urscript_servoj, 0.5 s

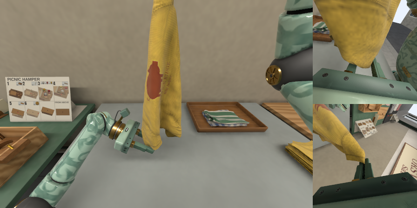R joints 119 6 -21 80 120 -129 -75, 487 -20 1431, 48 74 -46, -43 66 62, 3. L joints 40 22 -25 111 125 -99 -17, 425 16 962, -19 -92 -36, -98 20 1, 35. Torso joints 255. Base. Head 0 34. Camera 190 0 1307, 82 0 -57, 0 -100 0
servoj([2.0755, 0.1127, -0.3727, 1.3964, 2.0863, -2.2466, -1.3102]) # right
rq_move(247) # right
servoj([0.7063, 0.3775, -0.4390, 1.9439, 2.1899, -1.7253, -0.2897]) # left
rq_move(173) # left
set_torso([0.255])
set_base([0.000, 0.000, 0.0000])
set_head([-0.0005, 0.6001])

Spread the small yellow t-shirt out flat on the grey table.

servoj([2.0747, 0.1126, -0.3713, 1.3969, 2.0861, -2.2460, -1.3120]) # right
rq_move(251) # right
servoj([0.7040, 0.3756, -0.4407, 1.9449, 2.1864, -1.7235, -0.2900]) # left
rq_move(215) # left
set_base([0.000, 0.000, 0.0001])
